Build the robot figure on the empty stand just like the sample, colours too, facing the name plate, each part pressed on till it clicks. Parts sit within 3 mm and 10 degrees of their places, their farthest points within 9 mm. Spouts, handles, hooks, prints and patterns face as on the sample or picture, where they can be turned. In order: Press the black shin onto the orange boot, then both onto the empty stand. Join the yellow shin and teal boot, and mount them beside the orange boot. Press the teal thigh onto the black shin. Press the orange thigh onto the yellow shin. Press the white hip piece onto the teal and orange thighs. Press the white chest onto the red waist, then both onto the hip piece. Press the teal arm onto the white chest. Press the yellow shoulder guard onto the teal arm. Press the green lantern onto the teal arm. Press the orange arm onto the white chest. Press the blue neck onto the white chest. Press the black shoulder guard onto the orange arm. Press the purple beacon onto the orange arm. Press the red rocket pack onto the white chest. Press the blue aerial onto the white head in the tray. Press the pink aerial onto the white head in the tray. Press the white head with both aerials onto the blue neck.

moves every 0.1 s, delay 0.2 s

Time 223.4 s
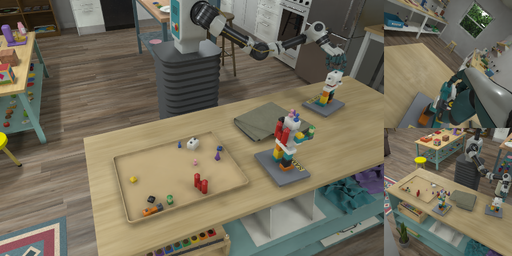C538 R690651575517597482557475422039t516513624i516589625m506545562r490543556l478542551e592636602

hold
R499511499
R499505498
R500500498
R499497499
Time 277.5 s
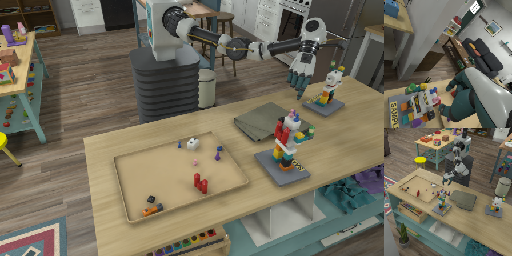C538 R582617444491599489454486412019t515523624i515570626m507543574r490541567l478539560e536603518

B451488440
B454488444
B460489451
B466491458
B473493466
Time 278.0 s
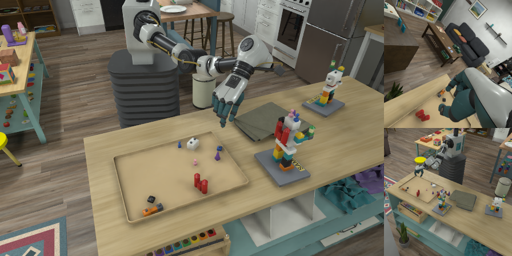C538 R515616410489599491436486425019t515523624i515570626m507543574r490541567l478539560e489603493

B480494475
B488496485
hold
hold
hold
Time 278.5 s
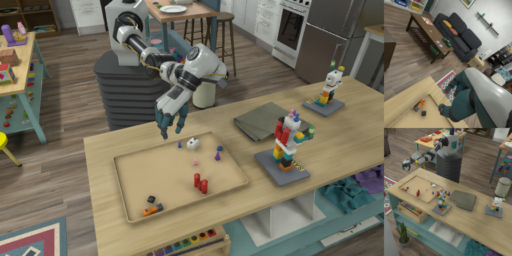C538 R483616400488599493429486431019t515523624i515570626m507543574r490541567l478539560e471603486

hold
hold
hold
hold
hold
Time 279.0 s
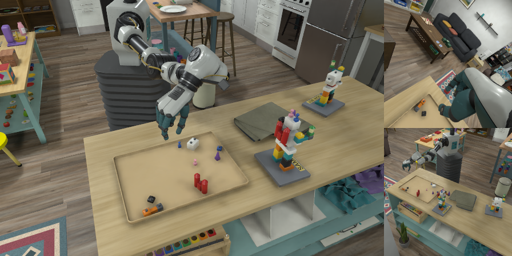C538 R485617400488599493429486431019t515523624i515570626m507543574r490541567l478539560e471603486

hold
hold
R498502502e500502499
R498508502e500509499
R498516502e501518498
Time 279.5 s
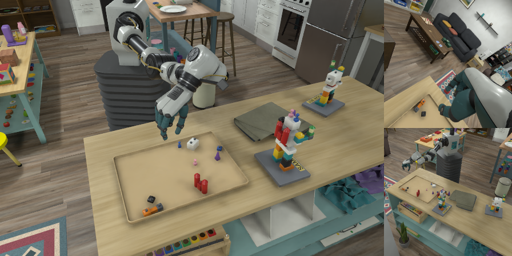C538 R485617401487599493429486431019t515523624i515570626m507543574r490541567l478539560e471604486

R499521502e501524498
R499526502e500529497
R498526502e499530497
R498524502500500501500e499529497
R498521503e500526497
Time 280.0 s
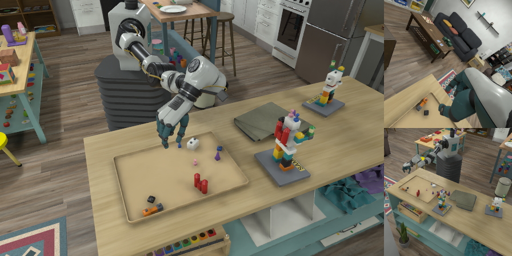C538 R485628400487599493429486431019t515523624i515570626m507543574r490541567l478539560e470617485

R498519503e501524497
R498521502e500525497
R498520502e501525497
R498520502e500526496
R499520502e500526496
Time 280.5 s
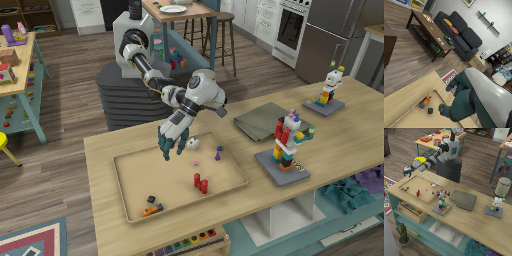C538 R485641400486599493429485431019t515523624i515570626m507543574r490541567l478539560e470631484

R499521502e500526496
R498520502e500525496
R497520502e499526496
R498519502e499526496
R498516502e500524496
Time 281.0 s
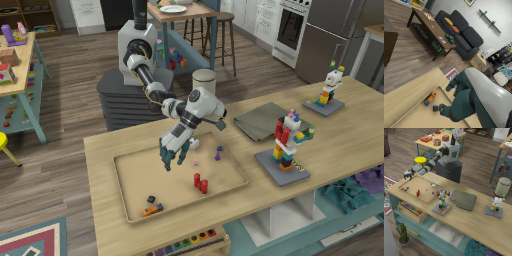C538 R485652401486599493429485431019t515523624i515570626m507543574r490541567l478539560e469645482

R498511502500500499500e502520496
R497504502e502511497
R497499502
hold
hold
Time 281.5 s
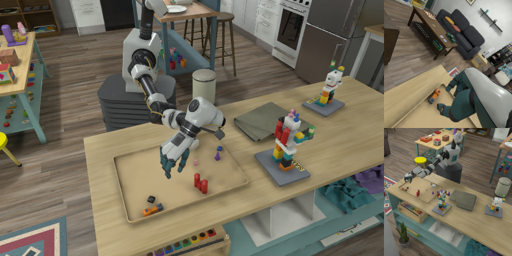C538 R485658401487599493429486431019t515523624i515570626m507543574r490541567l478539560e469654480

hold
hold
R495508499499502500500t500493500i500507500
R489517496499504500500t500481500i500519500
R481527492498507501500t500477500i500522500
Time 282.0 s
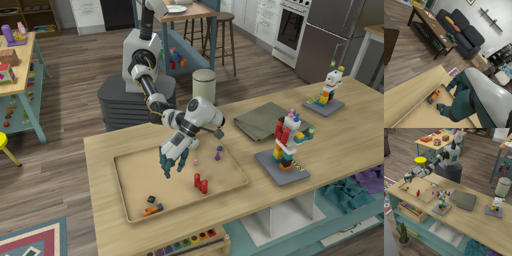C538 R485658401487599493429486431019t515523624i515570626m507543574r490541567l478539560e468654480

R476532491498509501500
R470536490497511502500
R467537491496511502500
R469535493496510502500
R474531496497508501500
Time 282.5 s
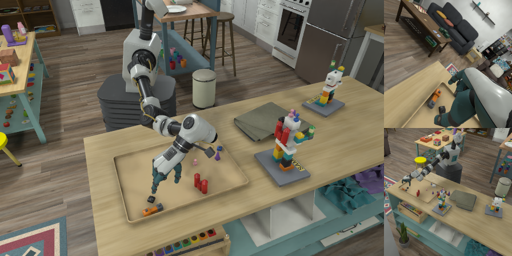C538 R474674395484598491420482443053t515500624i515593626m507543574r490541567l478539560e455659477

R484525499498505500500
R493518501
R498510503
hold
hold
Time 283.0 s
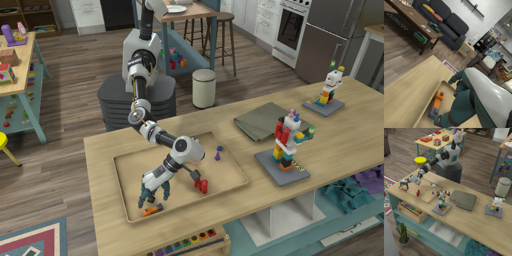C538 R466687393482598489415479452054t515499624i515593626m507543574r490541567l478539560e448660476

hold
hold
hold
R497498503
hold
hold
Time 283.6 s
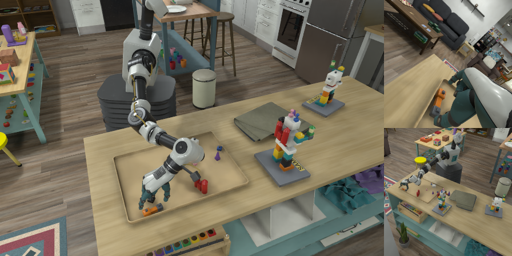C538 R466688393482598489415479451054t515499624i515593626m507543574r490541567l478539560e447660476

hold
R497505503
R497512504
R497516504
R498514503
R498508503
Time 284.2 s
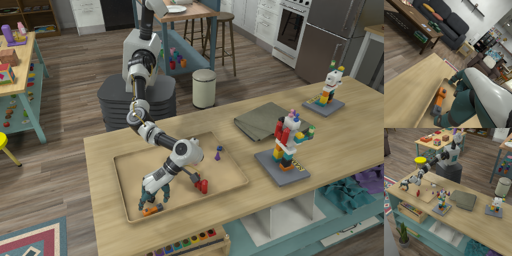C538 R465692393482598489415479451054t515499624i515593626m507543574r490541567l478539560e445661476

R498502503500500501500
hold
hold
hold
Rt500505500i500497500
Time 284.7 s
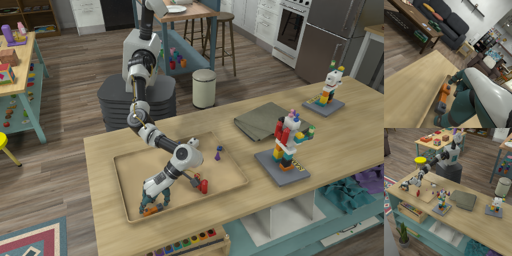C538 R465695393481598489416478451054t515499624i515593626m507543574r490541567l478539560e446663476

hold
Rt500505500i500497500
Rt500505500i500497500
Rt500505500i500497500
Rt500505500i500497500
Rt500505500i500496500
Rt500505500
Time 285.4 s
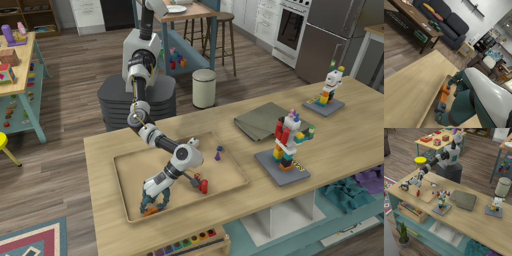C538 R465695393481597489416478451043t515507624i515588626m507543574r490541567l478539560e446663476

Rt500499500i500501500
Rt500506500i500495500r500500499l501500499
Rt501512500i501488500m500500497r500500497l501500497
Rt501518498i501482499
Rm500500497r500500497
Rt501518498i501482499m500500497r500500497l501501497
Rm500500497
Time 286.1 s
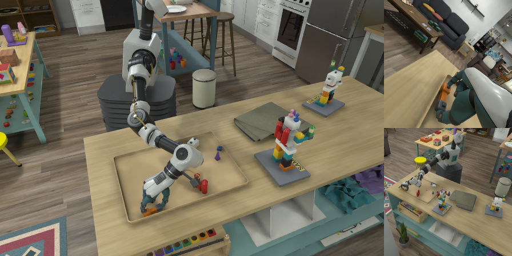C538 R465695393481597489416478451039t515511624i515586626m507544571r490540564l479539557e446663476

Rm500500497r500500497
Rm500500497r500500497l500500498
hold
Rm500500497r500501497l500500498
hold
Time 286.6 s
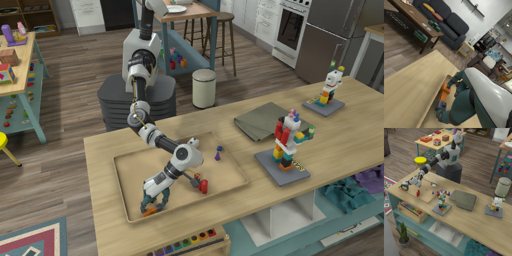C538 R465695393481597489416478451039t515511624i515586626m507544566r491540559l479540553e446663476

hold
R498490502m500501498r499501498l500501499
R499480503
R503469503501499500500
R509464505502498499500
R524464508504494498500r500501499l500501499
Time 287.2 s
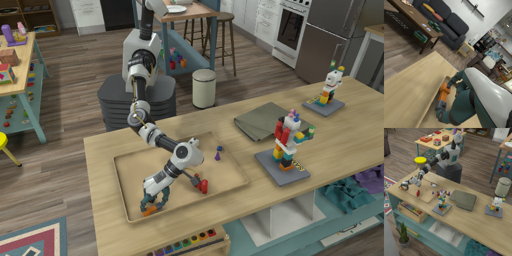C538 R466690393481597489416478451040t515511624i515586626m507545563r490542556l479541552e448661476

R536466511505489497500
R544467514506486497500
R542465514505486498500
R540461515504486498500
R536458515503487499500
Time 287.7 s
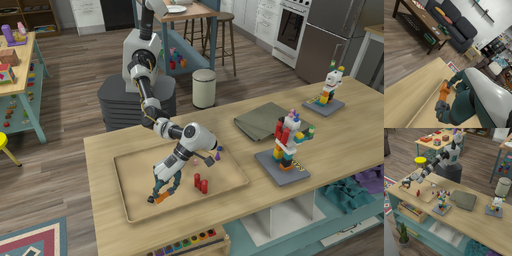C538 R481674397486599495423486437040t515511624i515586626m507545563r490543556l478542551e468657480

R532455515502488499500
R529453516501488500500
R525450516500488500500
R521450516499489500500
R515452515499491500500
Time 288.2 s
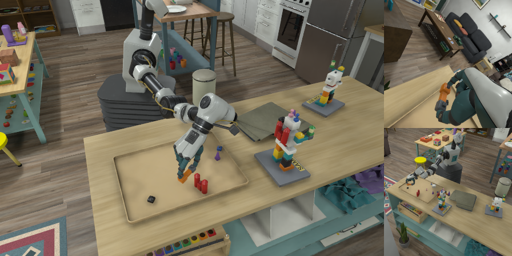C538 R501650405488599496441489420040t515511624i515586626m507545563r490543556l478542551e484644487

R511455514499492500500
R509457513499492501500
R507461513499493501500
R504475509499496500500
hold
